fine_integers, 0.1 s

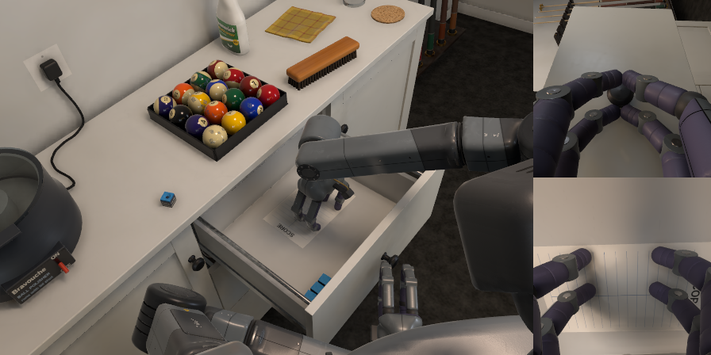R 658 91 18, 1 0 -100, -68 73 -1, 64, tips 22 -42 176, 22 41 176, -22 41 176, -22 -42 176. L 431 -40 82, 98 -18 0, 0 0 -100, 0, tips 22 8 175, 22 -8 176, -22 -10 177, -22 7 176. Camera -29 173 952, 66 4 -75, -5 -99 -10
65849,9053,1761,-11424,29178,-37,6362,2211,-4164,17574,2211,4117,17567,-2211,4123,17588,-2211,-4160,17607,43111,-3960,8186,-11155,13410,-13479,0,2211,773,17544,2211,-849,17585,-2211,-1024,17652,-2211,743,17619

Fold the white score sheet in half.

64217,8357,1894,-12015,29104,-31,6464,2211,-4200,17583,2211,4156,17621,-2211,4156,17621,-2211,-4155,17621,43371,-4943,8370,-10978,13628,-13683,0,2211,564,17447,2211,-534,17472,-2211,-290,17372,-2211,140,17406
